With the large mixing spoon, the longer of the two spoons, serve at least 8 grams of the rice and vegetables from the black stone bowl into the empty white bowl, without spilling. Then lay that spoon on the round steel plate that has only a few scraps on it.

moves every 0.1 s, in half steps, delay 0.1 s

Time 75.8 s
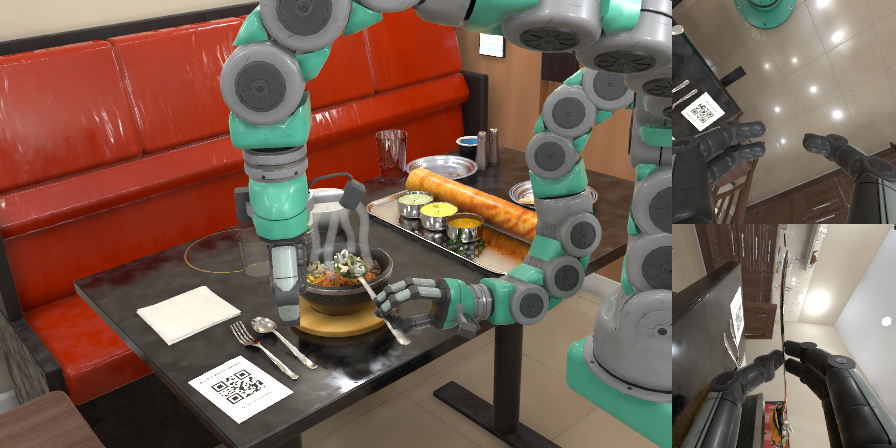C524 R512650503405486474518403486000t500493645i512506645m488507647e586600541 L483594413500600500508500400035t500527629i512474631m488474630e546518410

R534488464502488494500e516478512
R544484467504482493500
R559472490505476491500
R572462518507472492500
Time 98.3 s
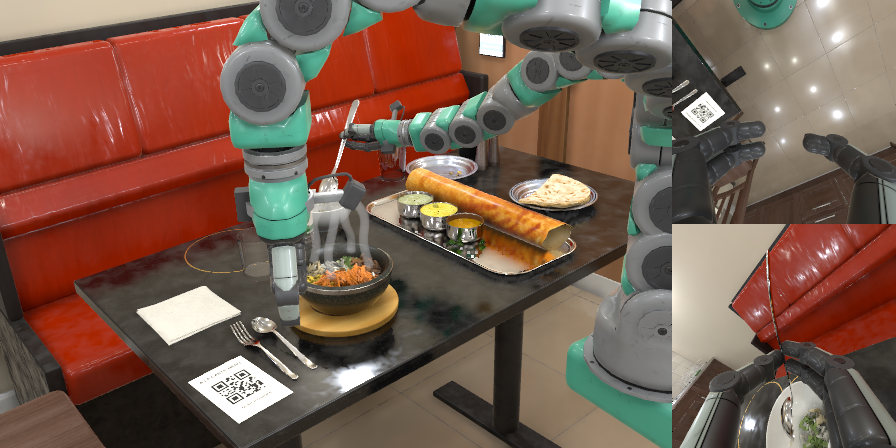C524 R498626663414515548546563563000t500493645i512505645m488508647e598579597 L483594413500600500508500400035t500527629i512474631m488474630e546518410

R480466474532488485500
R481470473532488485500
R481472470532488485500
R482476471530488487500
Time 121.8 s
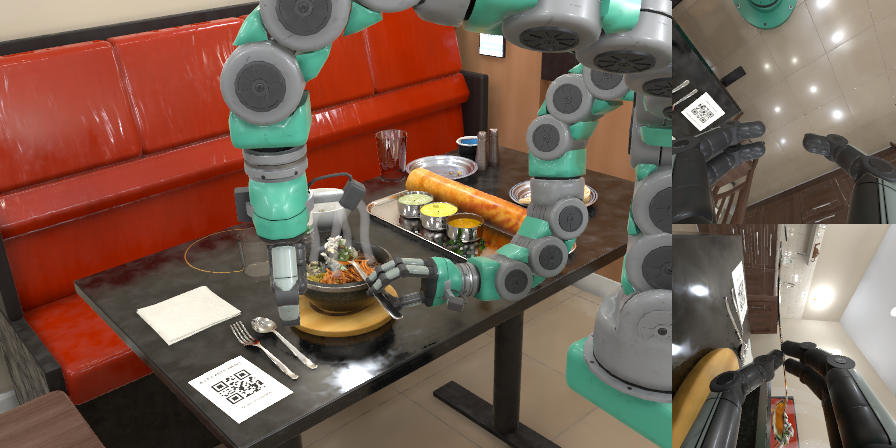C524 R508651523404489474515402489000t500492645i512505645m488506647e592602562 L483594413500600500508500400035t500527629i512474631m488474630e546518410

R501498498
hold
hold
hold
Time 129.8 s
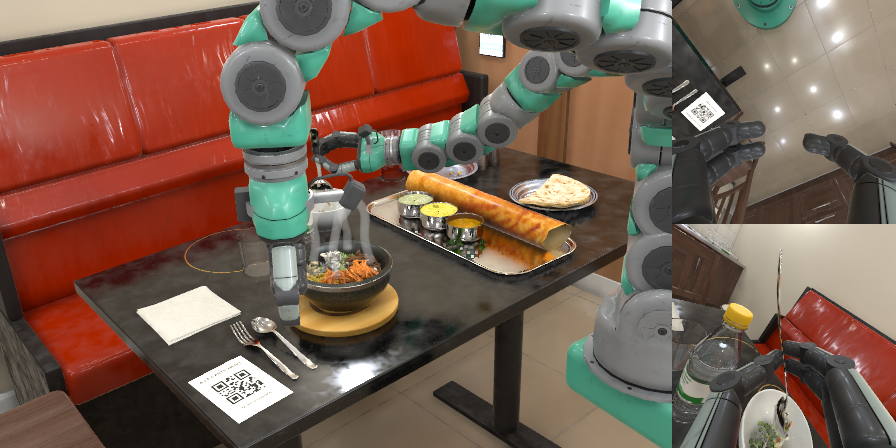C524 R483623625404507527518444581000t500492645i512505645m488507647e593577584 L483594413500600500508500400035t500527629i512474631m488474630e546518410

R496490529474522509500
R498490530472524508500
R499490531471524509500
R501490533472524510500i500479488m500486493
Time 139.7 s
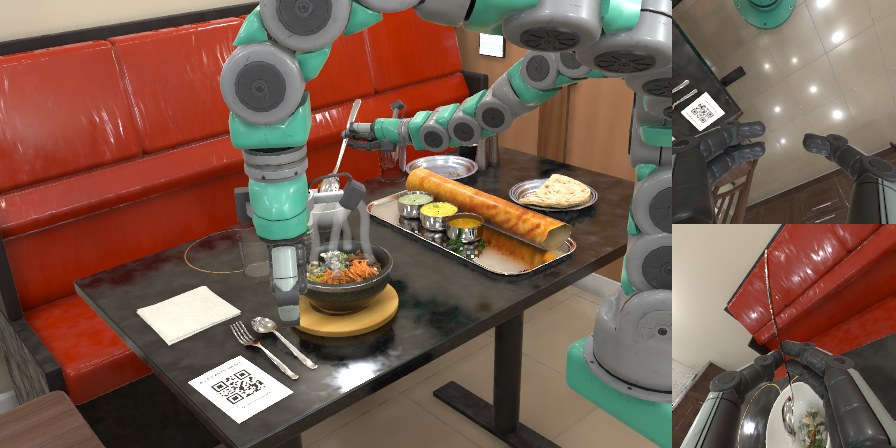C524 R499626664415517551548564560000t500493645i512505645m488508647e597578597 L483594413500600500508500400035t500527629i512474631m488474630e546518410

R486464477530486487500
R484466476530484487500
R485470474530484487500
R487472473530486487500
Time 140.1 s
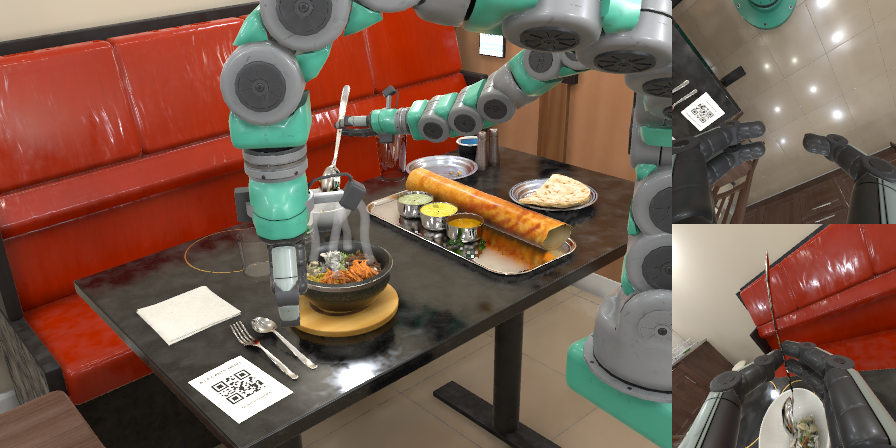C524 R495618659412514545546543578000t500493645i512505645m488508647e598573596 L483594413500600500508500400035t500527629i512474631m488474630e546518410

R485476471530486487500
R485476468530484487500
R488478468532484485500
R488480468532486485500
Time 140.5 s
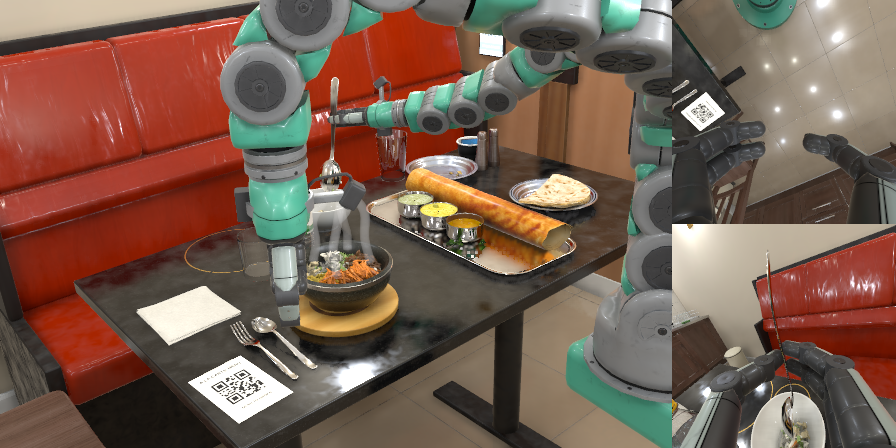C524 R492612652408514537539515591000t500493645i512505645m488508647e598568593 L483594413500600500508500400035t500527629i512474631m488474630e546518410

R486482467530486487500
R488482465530484487500
R490486465530484487500
R490488465530486487500
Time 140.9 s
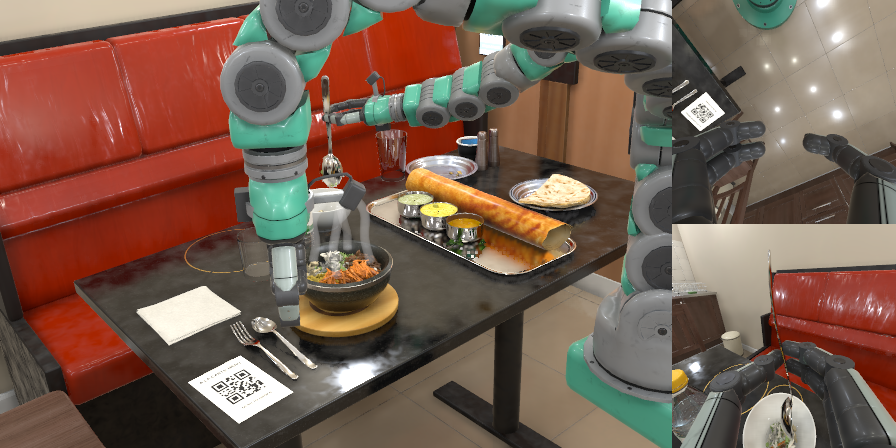C524 R489608644406515531529489595000t500493645i512505645m488508647e598564591 L483594413500600500508500400035t500527629i512474631m488474630e546518410

R490492465530486487500
R495494466532486485500
R499498467532484485500
R508498472530484487500
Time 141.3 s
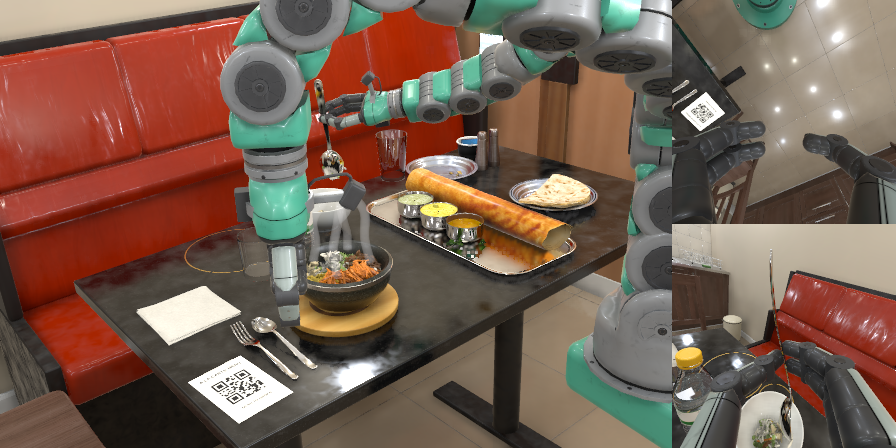C524 R488607637405518526519467593000t500493645i512505645m488508647e598561588 L483594413500600500508500400035t500527629i512474631m488474630e546518410

R527500481532484488500
R543500493532484488500
R554502499530482487500
R561506500530482487500e544476517
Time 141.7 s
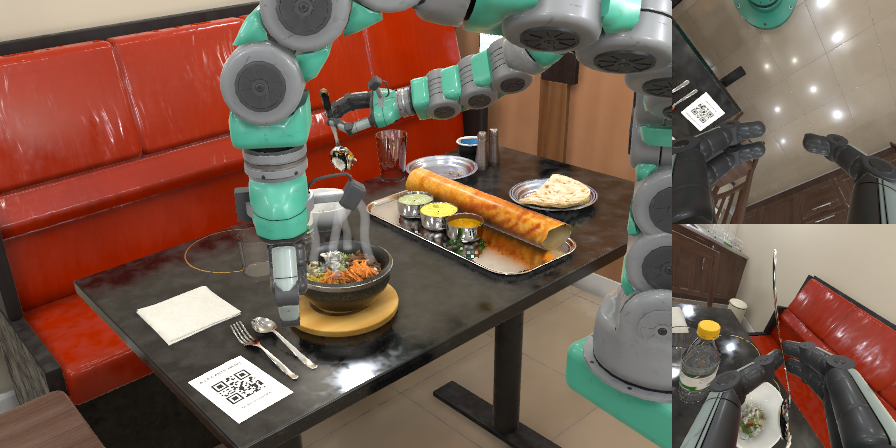C524 R493607633404522520505444583000t500493645i512505645m488507647e602557587 L483594413500600500508500400035t500527629i512474631m488474630e546518410

R565510504529484488500e545478518
R567508505529482488500
R567510505530482487500
R567512508532482488500
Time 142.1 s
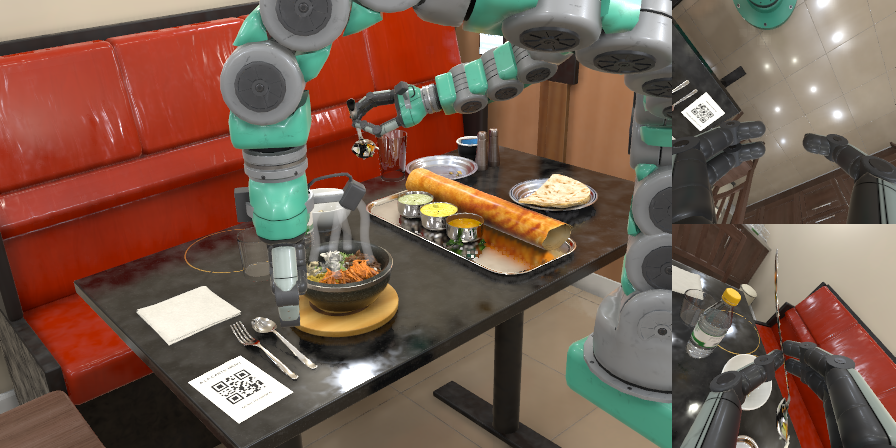C524 R509609633405527513487425565000t500493645i512505645m488507646e613551590 L483594413500600500508500400035t500527629i512474631m488474630e546518410

R569514512532482488500 L500500500
R572516512530482487500
R576516516530482487500
R577520524530482487500
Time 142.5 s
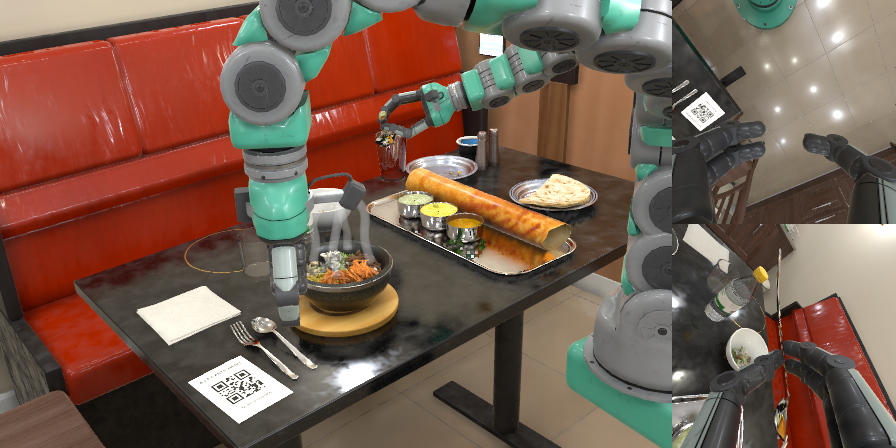C524 R524612636406533509473414544000t500493645i512506645m488507646e622548593 L483594413500600500508500400035t500527629i512474631m488474630e546518410

R574524543523486491500
R569530560517488496500
R566536573513490498500
R559536578508490499500
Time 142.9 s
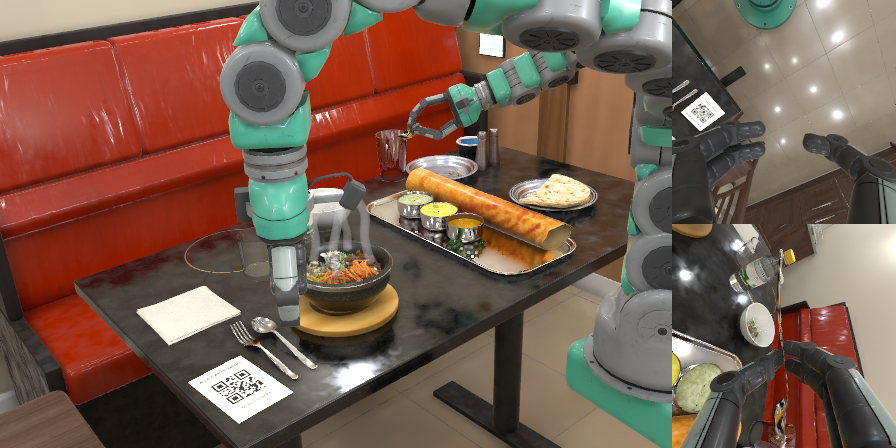C524 R540619646407538505465410526000t500493645i512506645m488507646e632552604 L483594413500600500508500400035t500527629i512474631m488474630e546518410

R558534580506492502500
R560534581506494502500
R560536581507494501500i500480490m500483492
R558538580507492501500
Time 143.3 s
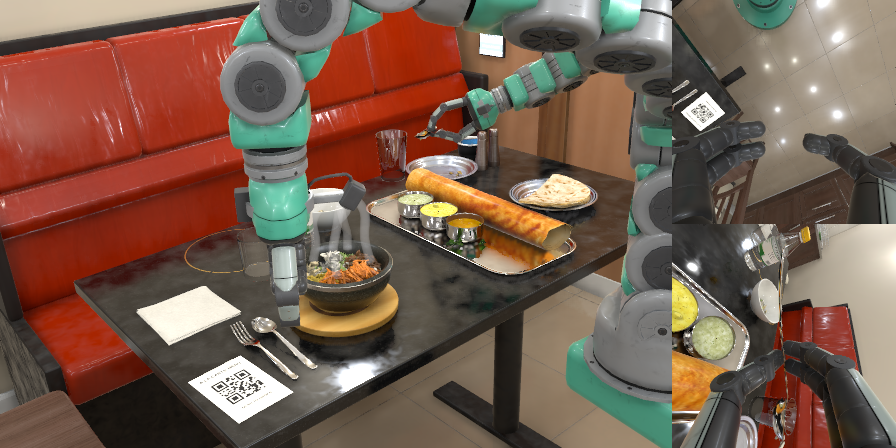C524 R552626664407537501463409519000t500493645i512506645m488507646e644563621 L483594413500600500508500400035t500527629i512474631m488474630e546518410

R557534581506494502500
R558536580506494502500
R558534580509494502500
R555536580509494502500
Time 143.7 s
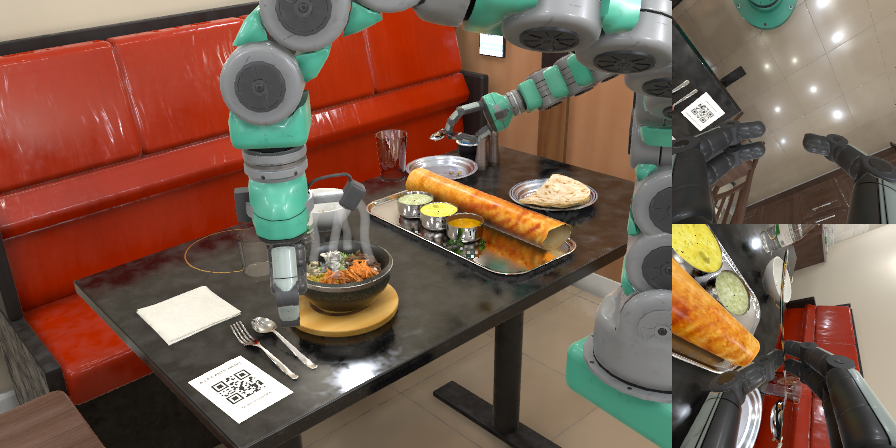C524 R563634679407538498462408514000t500493645i512506645m488506647e655574633 L483594413500600500508500400035t500527629i512474631m488474630e546518410

R545544568507490498500
R533550550507488495500
R520554535509486492500
R510556525509486489500
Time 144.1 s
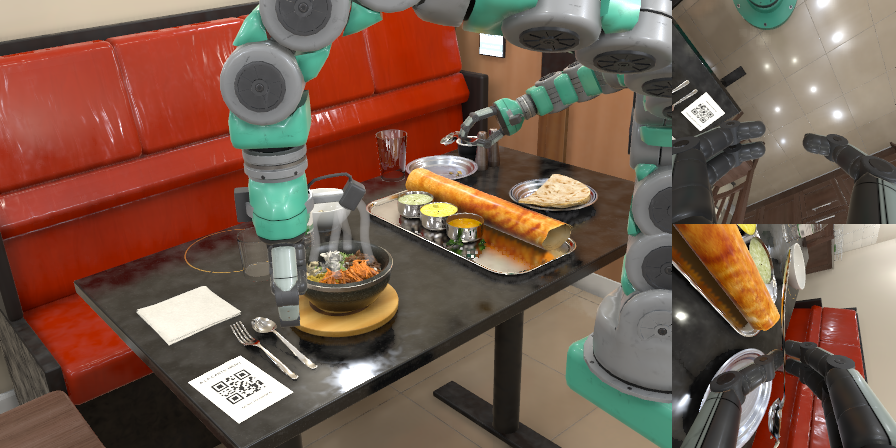C524 R574643693409541493459409506000t500493645i512506645m488506647e665593646 L483594413500600500508500400035t500527629i512474631m488474630e546518410

R506550518506488490500i500479488m500485492e484580518
R505536512505492494500e482572511
R502520507503496497500e489544504
hold
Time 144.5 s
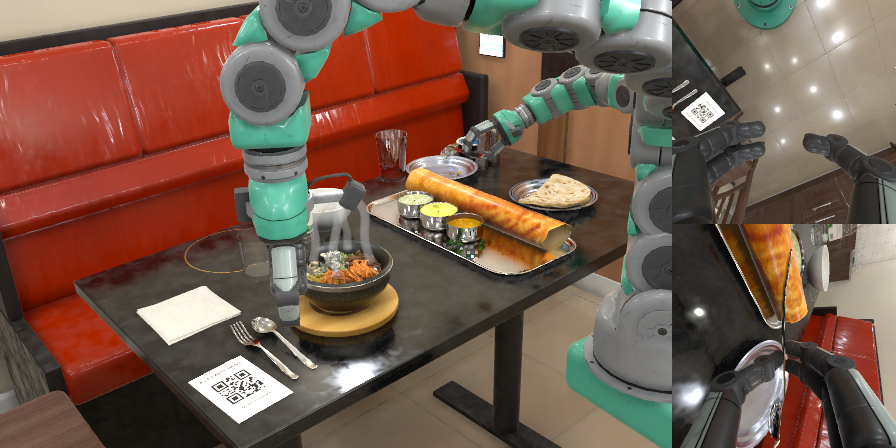C524 R576653698414548486452413497000t500493645i512506645m488506647e663611650 L483594413500600500508500400035t500527629i512474631m488474630e546518410

hold
R497498500502500501500 L500500500
hold
hold
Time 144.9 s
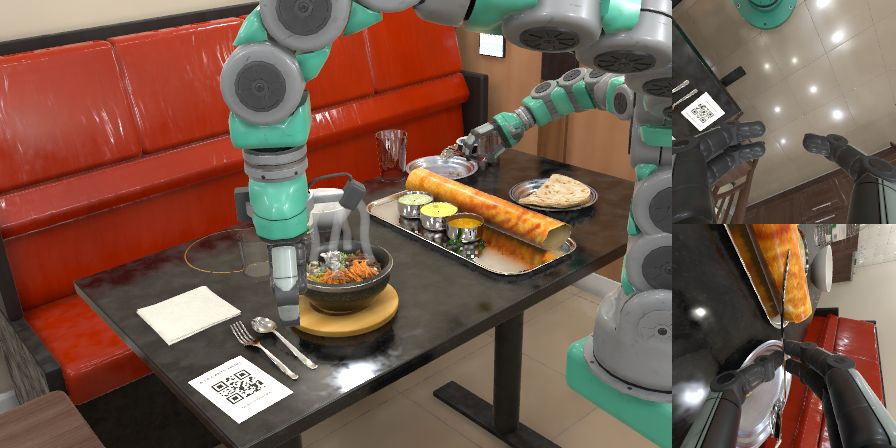C524 R576655698414549486451413496000t500493645i512506645m488506647e662613650 L483594413500600500508500400035t500527629i512474631m488474630e546518410

L500500500
hold
hold
hold
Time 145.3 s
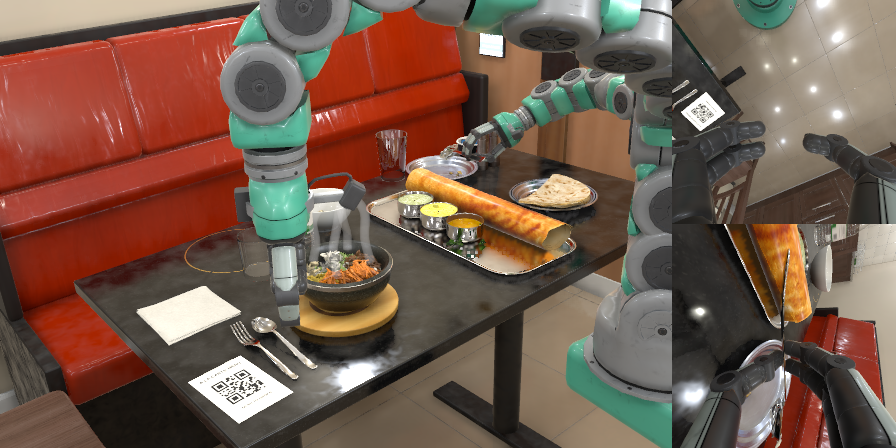C524 R576654698414548486452413496000t500493645i512506645m488506647e662612650 L483594413500600500508500400035t500527629i512474631m488474630e546518410

hold
hold
hold
hold
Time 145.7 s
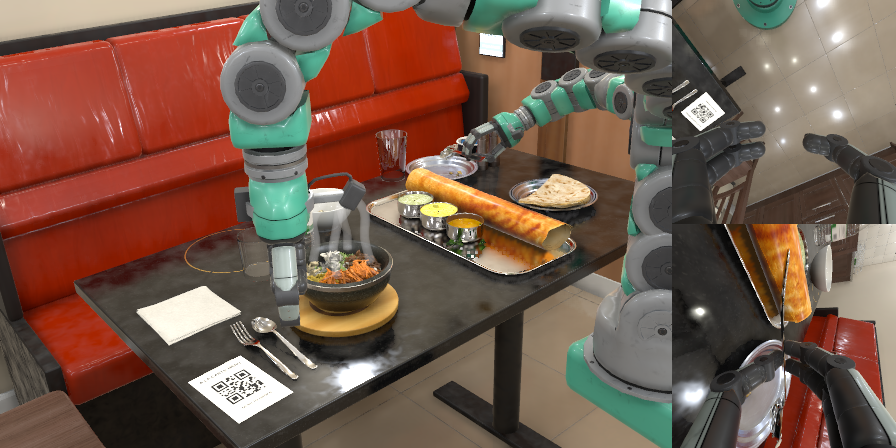C524 R576654698414548486452413496000t500493645i512506645m488506647e662612650 L483594413500600500508500400035t500527629i512474631m488474630e546518410

hold
hold
hold
hold
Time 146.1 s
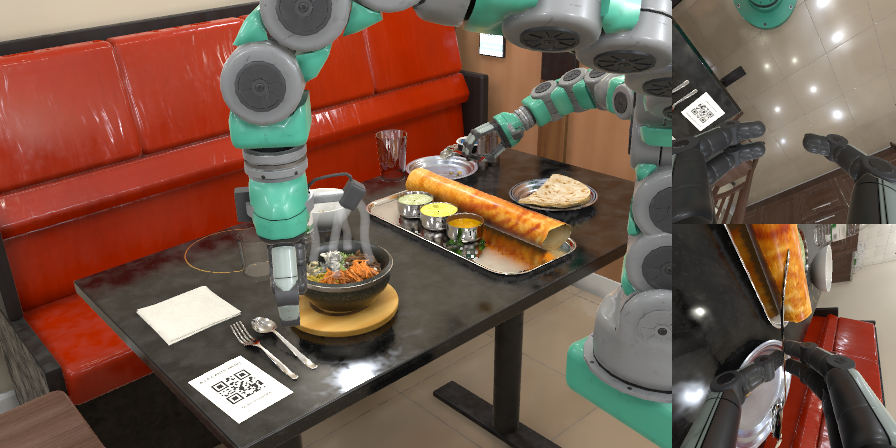C524 R576654698414548486452413496000t500493645i512506645m488506647e662612650 L483594413500600500508500400035t500527629i512474631m488474630e546518410

hold
hold
hold
hold
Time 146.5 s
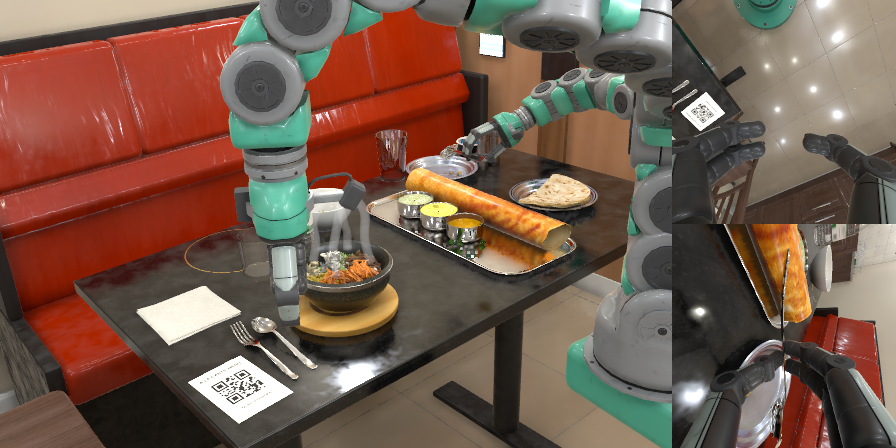C524 R576654698414548486452413496000t500493645i512506645m488506647e662612650 L483594413500600500508500400035t500527629i512474631m488474630e546518410

hold
hold
hold
hold
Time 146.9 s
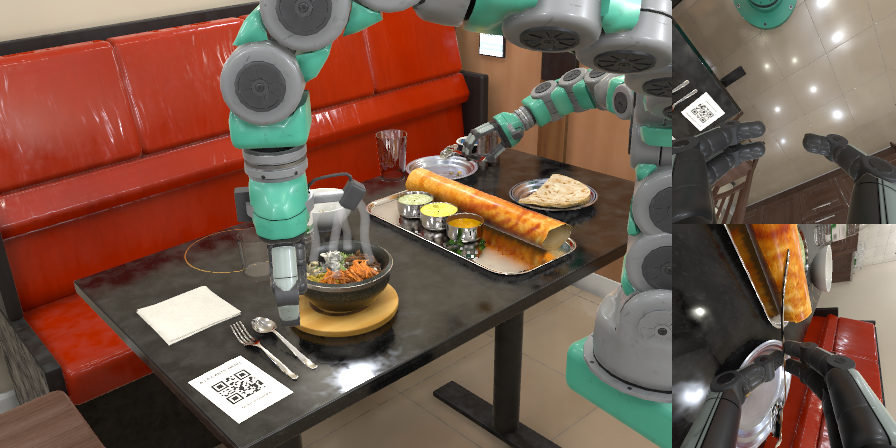C524 R576654698414548486452413496000t500493645i512506645m488506647e662612650 L483594413500600500508500400035t500527629i512474631m488474630e546518410

hold
hold
Ri500478488m500485493
hold
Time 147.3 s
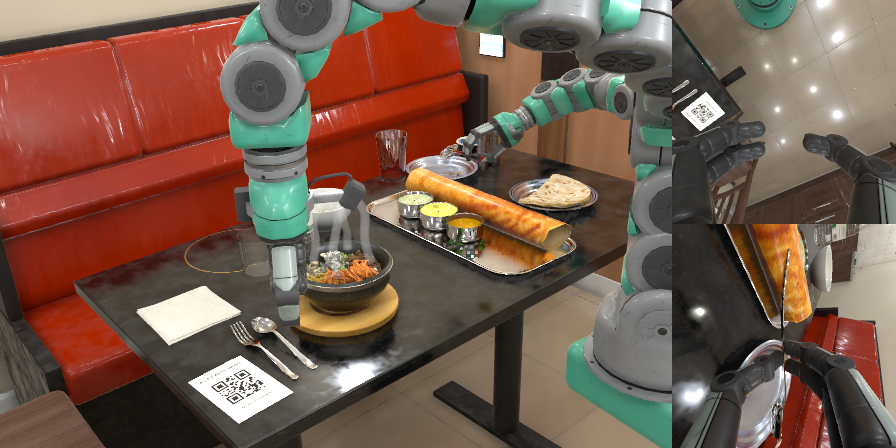C524 R576654698414548486452413496000t500493645i512506645m488506647e662612650 L483594413500600500508500400035t500527629i512474631m488474630e546518410

hold
hold
hold
hold
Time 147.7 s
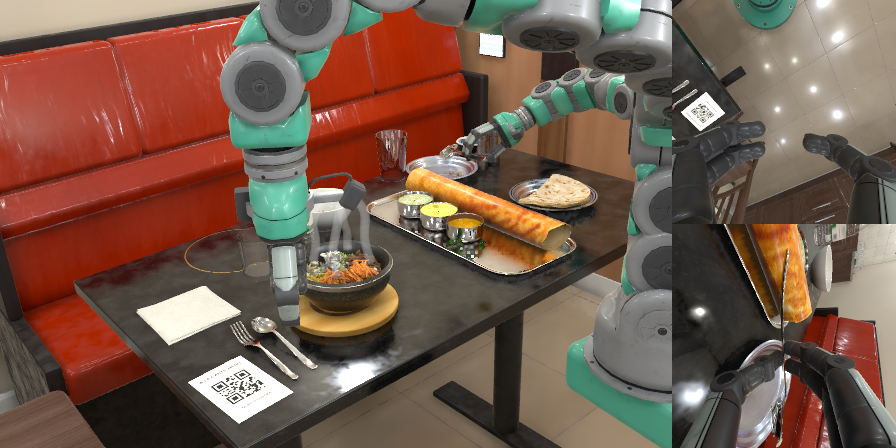C524 R576654698414548486452413496000t500493645i512506645m488507647e662612650 L483594413500600500508500400035t500527629i512474631m488474630e546518410

hold
hold
hold
hold
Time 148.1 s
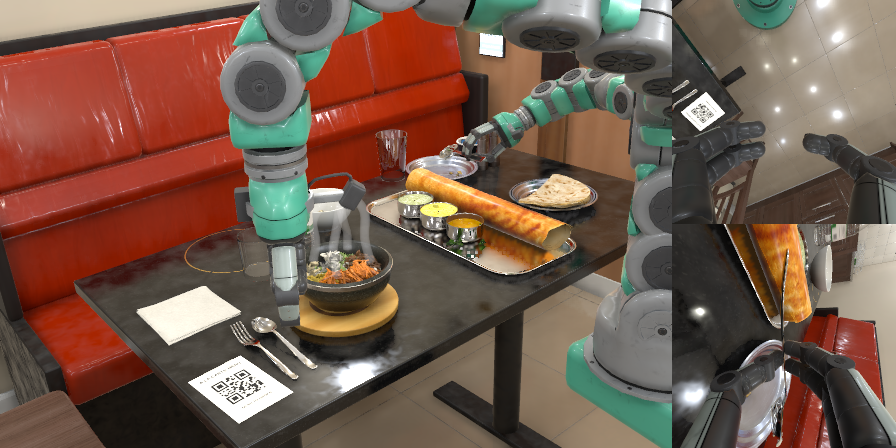C524 R576654698414548486452413496000t500493645i512506645m488507647e662612650 L483594413500600500508500400035t500527629i512474631m488474630e546518410

hold
hold
hold
hold
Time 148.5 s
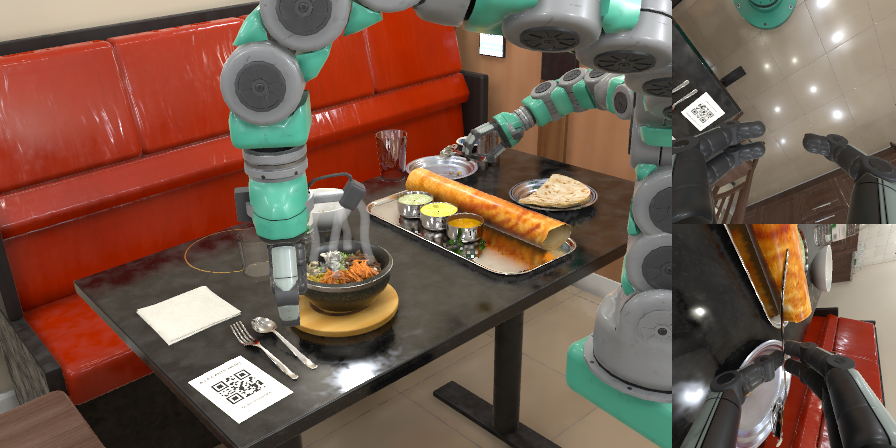C524 R576654698414548486452413496000t500493645i512506645m488507647e662612650 L483594413500600500508500400035t500527629i512474631m488474630e546518410

hold
hold
hold
hold
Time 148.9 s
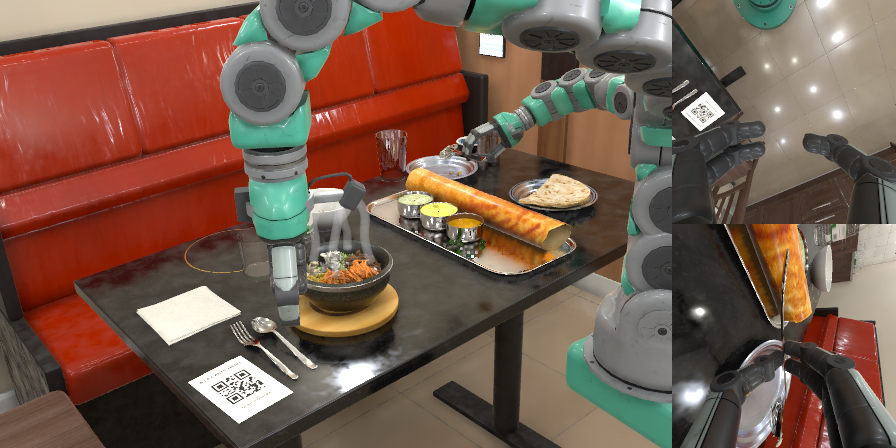C524 R576654698414548486452413496000t500493645i512506645m488507647e662612650 L483594413500600500508500400035t500527629i512474631m488474630e546518410

hold
hold
hold
hold
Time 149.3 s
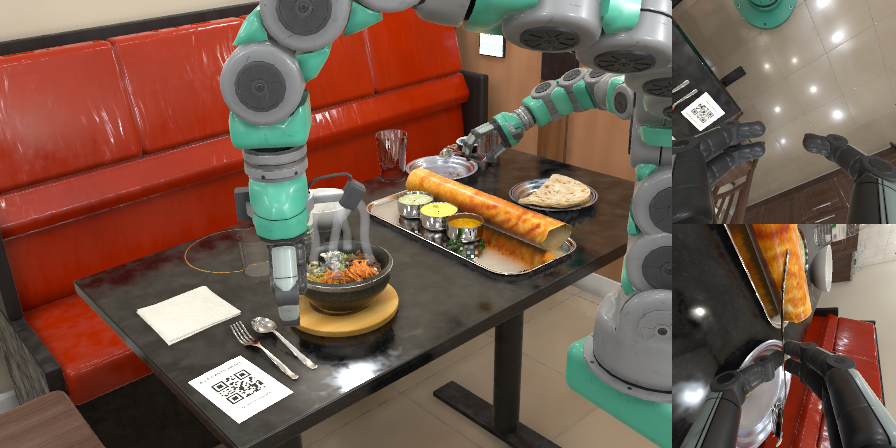C524 R576654698414548486452413496000t500493645i512506645m488507647e662612650 L483594413500600500508500400035t500527629i512474631m488474630e546518410

hold
hold
hold
hold
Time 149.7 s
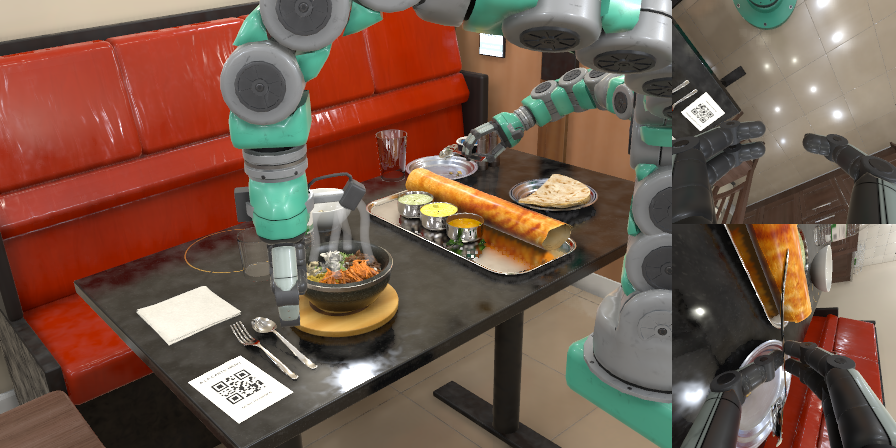C524 R576654698414548486452413496000t500493645i512506645m488507647e662612650 L483594413500600500508500400035t500527629i512474631m488474630e546518410

hold
hold
hold
hold
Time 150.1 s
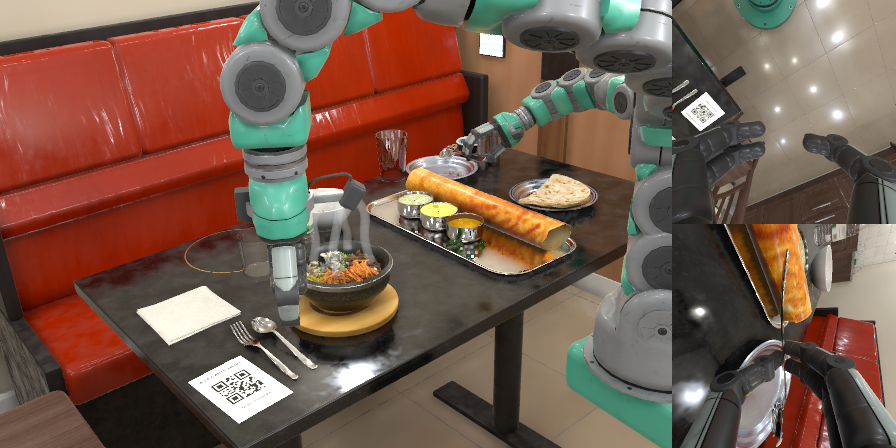C524 R576654698414548486452413496000t500493645i512506645m488507647e662612650 L483594413500600500508500400035t500527629i512474631m488474630e546518410

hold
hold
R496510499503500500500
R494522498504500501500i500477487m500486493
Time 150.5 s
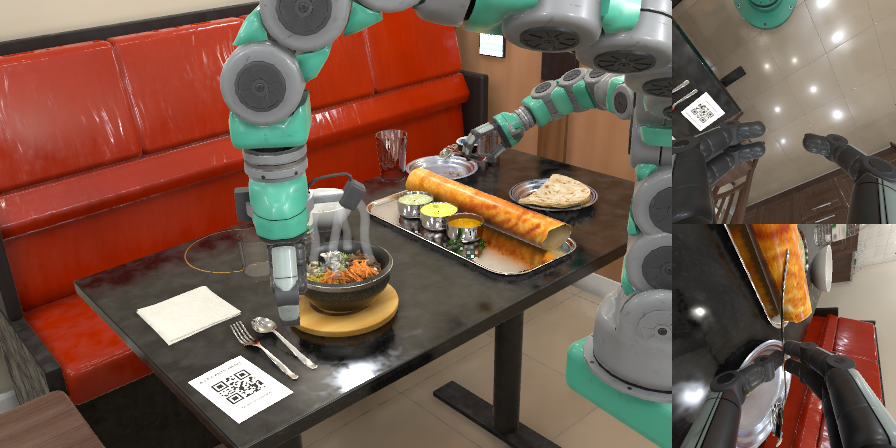C524 R576655698414548486452413496000t500493645i512506645m488507647e662612650 L483594413500600500508500400035t500527629i512474631m488474630e546518410

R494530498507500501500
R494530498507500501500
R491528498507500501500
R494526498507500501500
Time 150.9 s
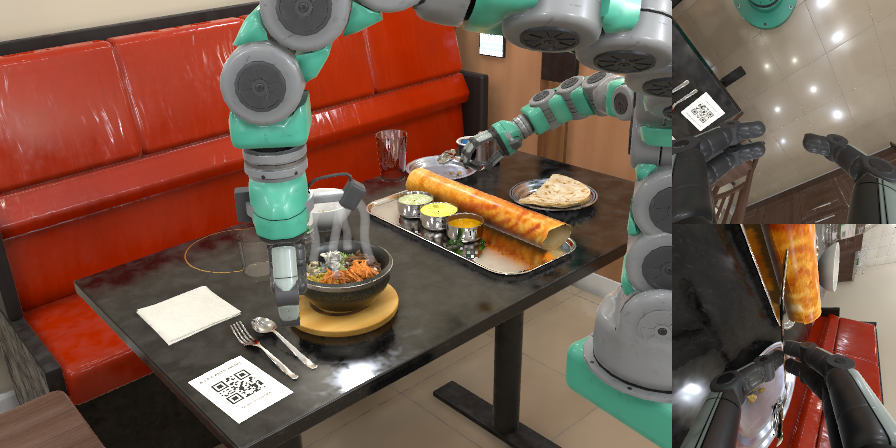C524 R574660697413548488452412493000t500493645i512506645m488507647e662613650 L483594413500600500508500400035t500527629i512474631m488474630e546518410

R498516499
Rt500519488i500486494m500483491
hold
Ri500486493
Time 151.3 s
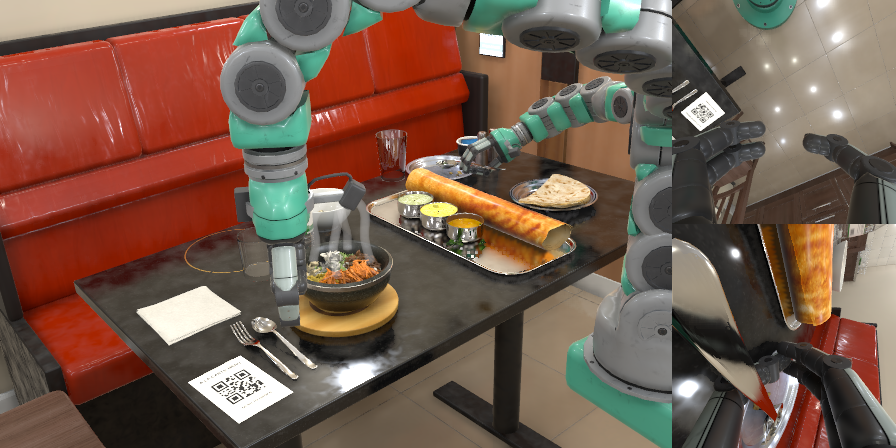C524 R574664697413548489453412490000t500499642i512501644m488502645e662614650 L483594413500600500508500400035t500527629i512474631m488474630e546518410

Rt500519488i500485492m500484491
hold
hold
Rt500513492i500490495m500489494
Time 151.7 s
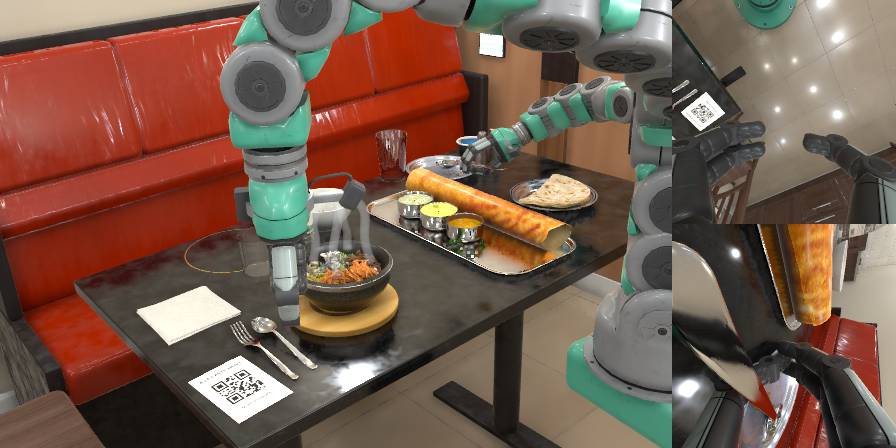C524 R574664697413548489453412490000t500499642i512501644m488502645e662614650 L483594413500600500508500400035t500527629i512474631m488474630e546518410

Rt500507496i500495498m500494497
Rt500501499i500499500m500499499
Rt500496501i500504502m500503501
Rt500496501i500505502m500504501
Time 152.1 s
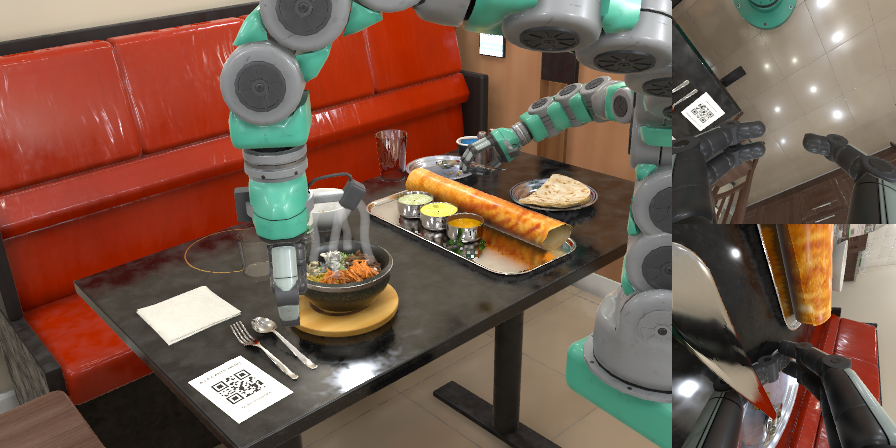C524 R574664697413548489453412490000t500497643i512502645m488503645e662614650 L483594413500600500508500400035t500527629i512474631m488474630e546518410

Rt500490501i500510502m500509501
Rt500484502i500517502m500515502
Rt500483501i500516501m500516501
Rt500487500
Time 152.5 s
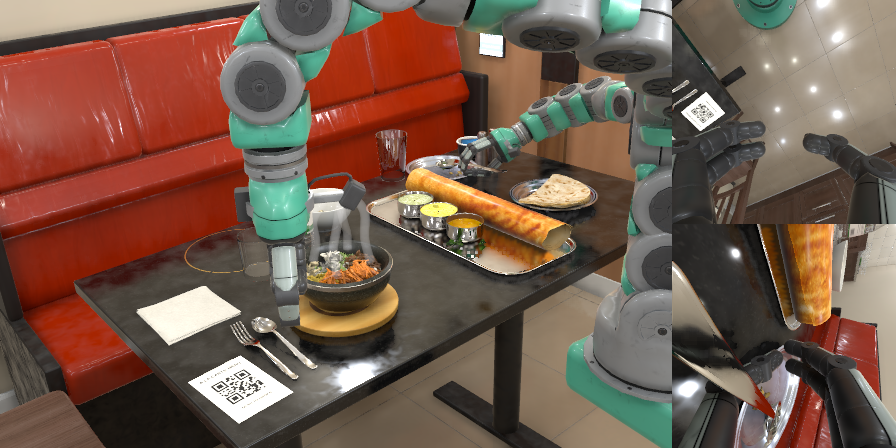C524 R574664697413548489453412490012t500484645i512514647m488514647e662614650 L483594413500600500508500400035t500527629i512474631m488474630e546518410

Rt500492500m500506500
Rm500502500
Rt500499501
Rt500501501
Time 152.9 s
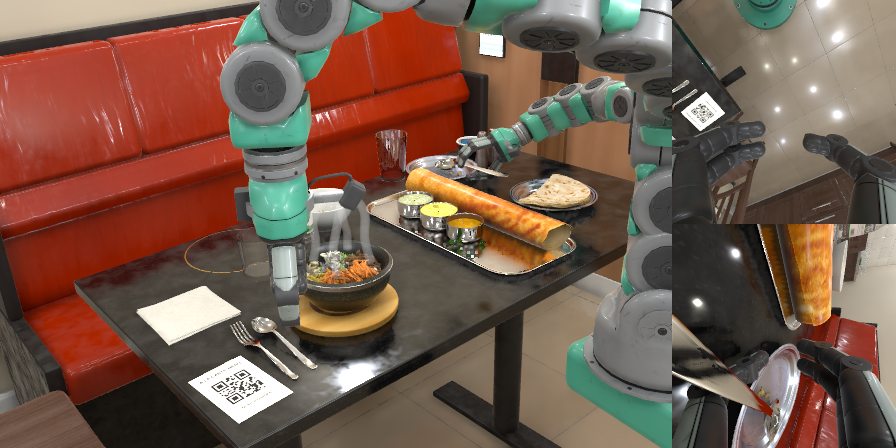C524 R574664697413548489453412490031t500474645i512522647m488522647e662614650 L483594413500600500508500400035t500527629i512474631m488474630e546518410

Rt500503500i500499499m500499499
Rt500503500
Rt500503500
R504498501t500502500
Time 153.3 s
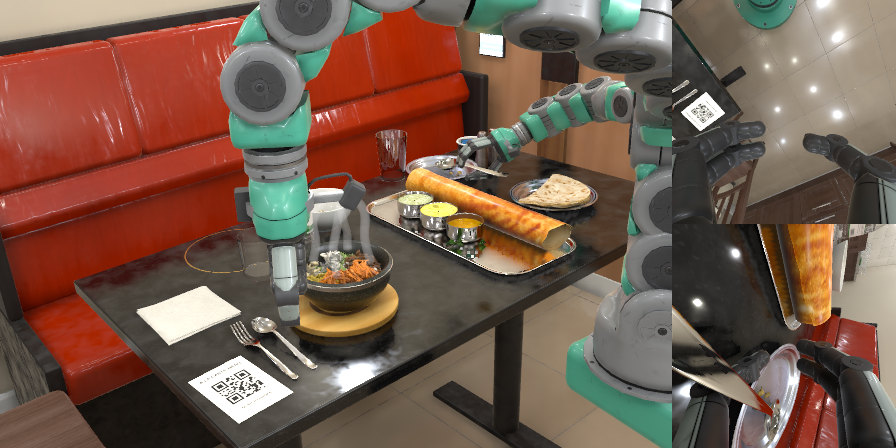C524 R574664697413548489453412490028t500476646i512521647m488521646e662614650 L483594413500600500508500400035t500527629i512474631m488474630e546518410

R514496502
R523494501
R528492501
R531490498
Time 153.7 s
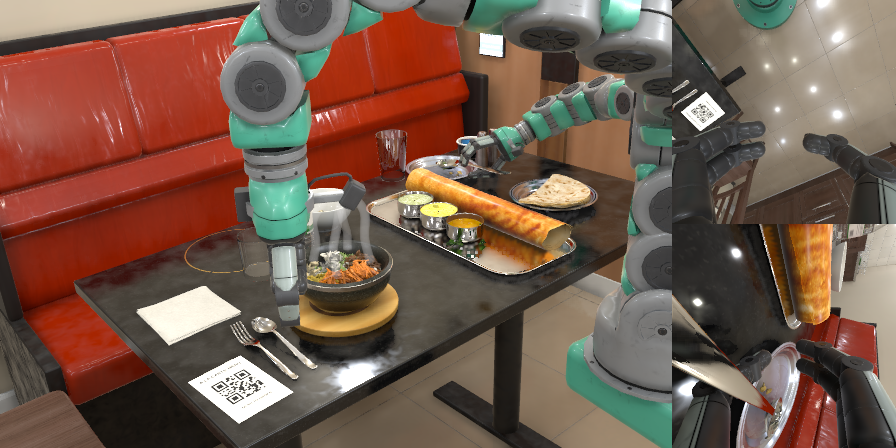C524 R577663697413548490453412490026t500478646i512521646m488521646e665611650 L483594413500600500508500400035t500527629i512474631m488474630e546518410

R532482493
R534466485
R541452477
R543444469t500501499
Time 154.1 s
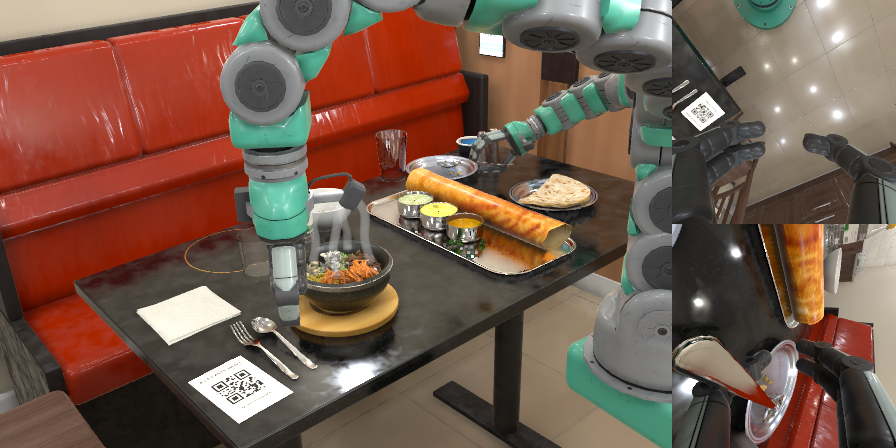C524 R583659695413548490453412490026t500478646i512521646m488521646e669602649 L483594413500600500508500400035t500527629i512474631m488474630e546518410

R546438463
R545432460
R547434461
R546438463
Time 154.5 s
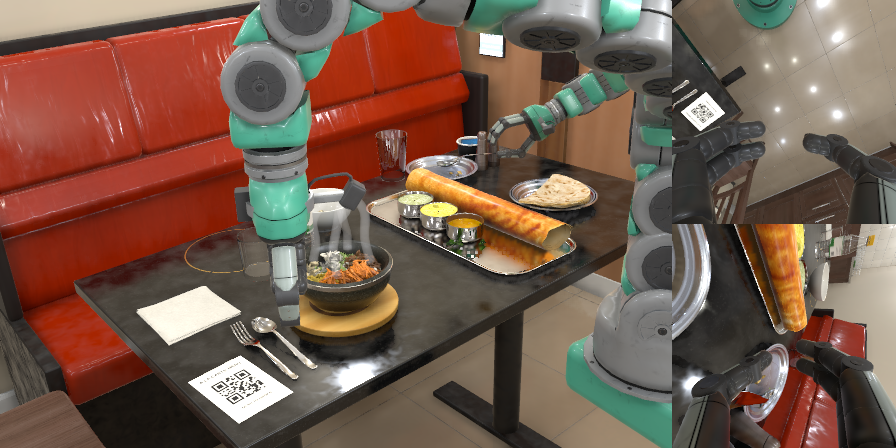C524 R593645688412547491453412490025t500479645i512521646m488521646e675581643 L483594413500600500508500400035t500527629i512474631m488474630e546518410

R542442467t500499500
R534452474
R524464481
R515480489
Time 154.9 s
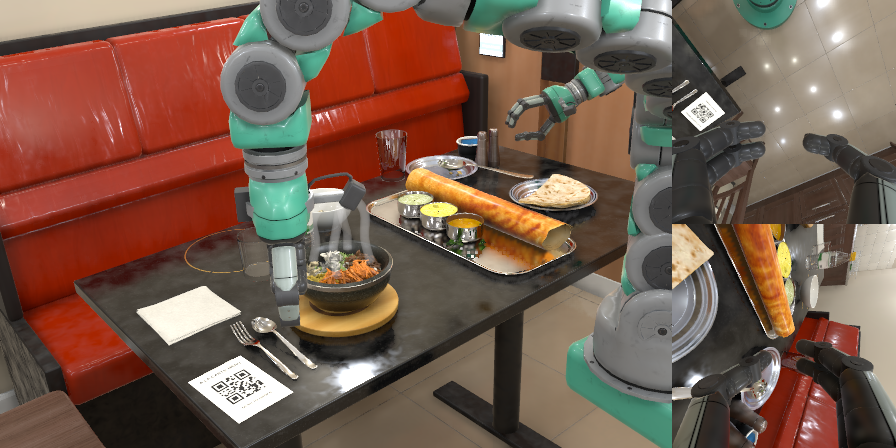C524 R603632680413548491453412490026t500478645i512521646m488521646e680564636 L483594413500600500508500400035t500527629i512474631m488474630e546518410

R507490495
hold
hold
hold
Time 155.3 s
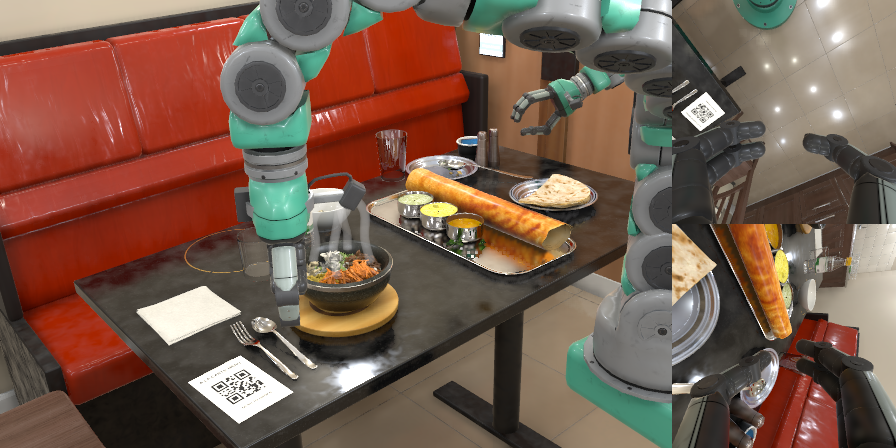C524 R604630679413548490453412490026t500478645i512521646m488521646e681563636 L483594413500600500508500400035t500527629i512474631m488474630e546518410

hold
hold
hold
hold
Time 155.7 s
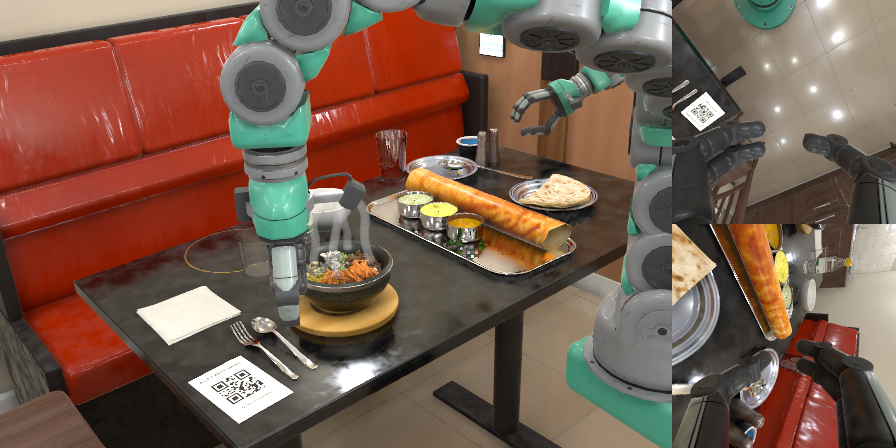C524 R604630679413548489453412490026t500478645i512521646m488521646e681563636 L483594413500600500508500400035t500527629i512474631m488474630e546518410

hold
hold
hold
hold
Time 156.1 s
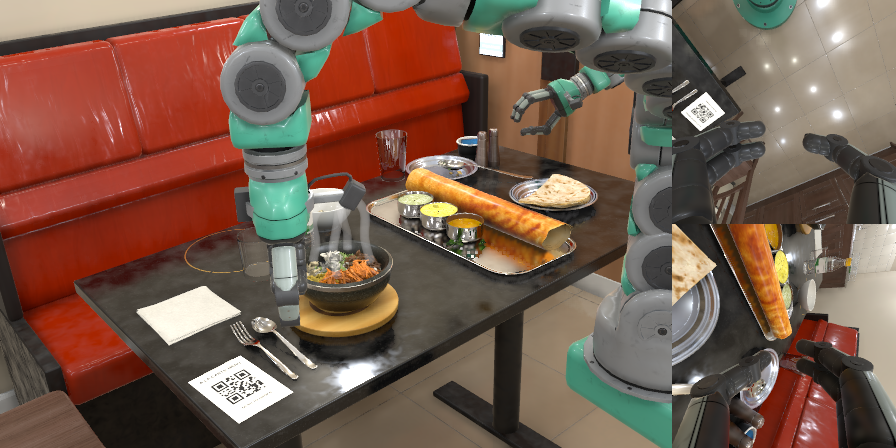C524 R604630679413548489453412490026t500478645i512521646m488521646e681563636 L483594413500600500508500400035t500527629i512474631m488474630e546518410

hold
hold
hold
hold
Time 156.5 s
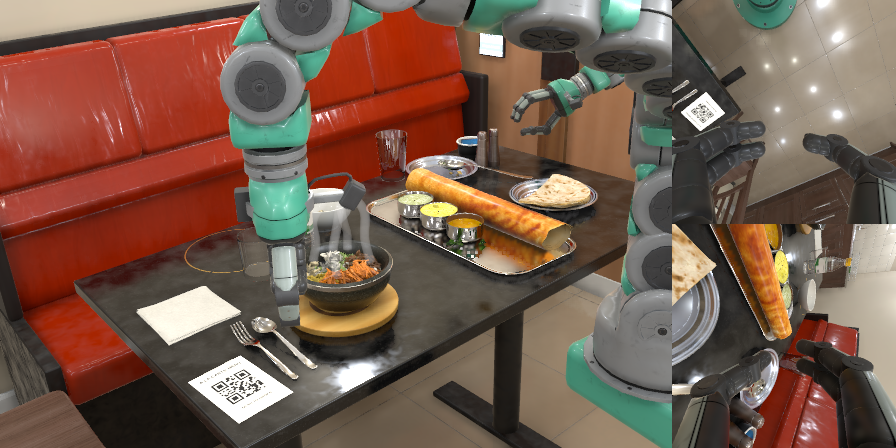C524 R604630679413548489453412490026t500478645i512521646m488521646e681563636 L483594413500600500508500400035t500527629i512474631m488474630e546518410

hold
hold
hold
hold
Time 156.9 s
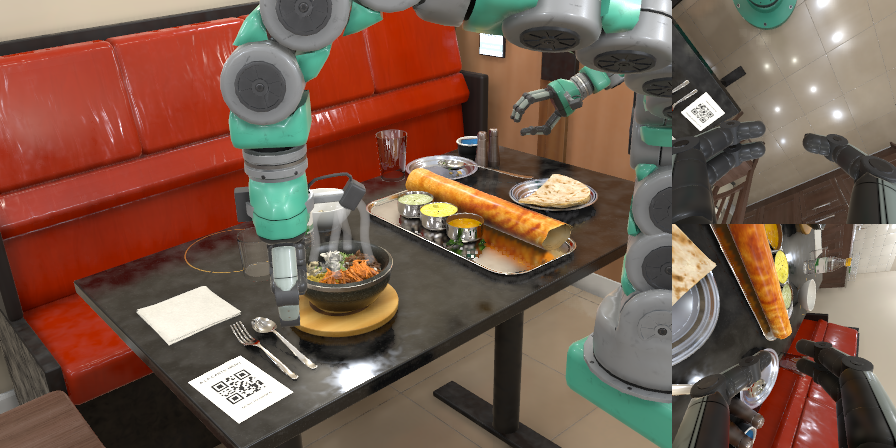C524 R604630679413548489453412490026t500478645i512521646m488521646e681563636 L483594413500600500508500400035t500527629i512474631m488474630e546518410

hold
hold
hold
hold
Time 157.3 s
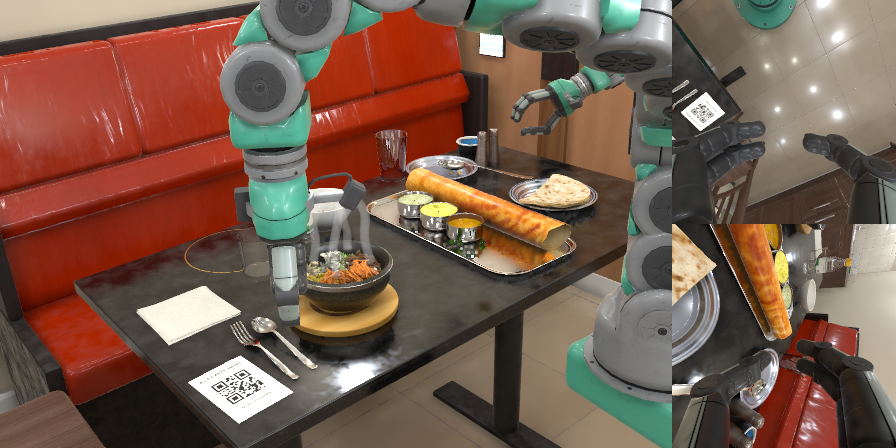C524 R604630679413548489453412490026t500478645i512521646m488521646e681563636 L483594413500600500508500400035t500527629i512474631m488474630e546518410

hold
hold
hold
hold
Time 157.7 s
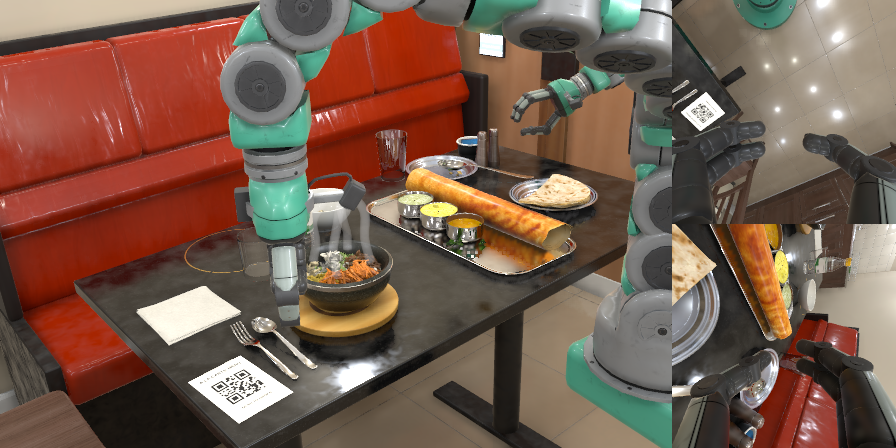C524 R604630679413548489453412490026t500478645i512521646m488521646e681563636 L483594413500600500508500400035t500527629i512474631m488474630e546518410

hold
hold
hold
hold
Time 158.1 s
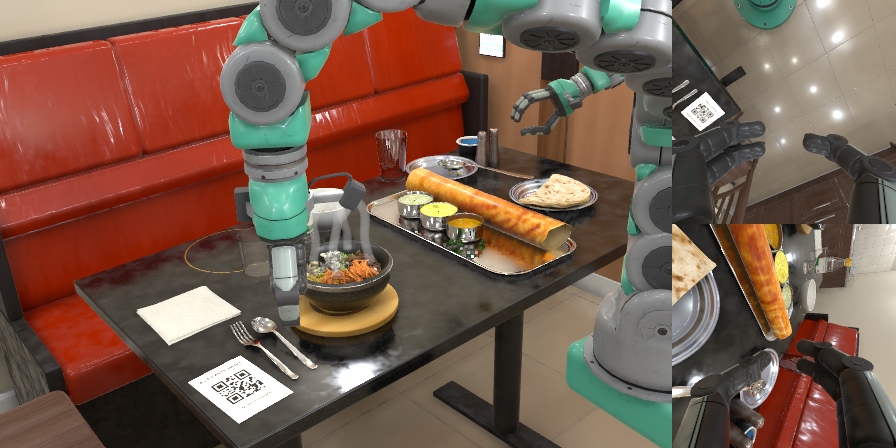C524 R604630679413548489453412490026t500478645i512521646m488521646e681563636 L483594413500600500508500400035t500527629i512474631m488474630e546518410

hold
hold
hold
hold
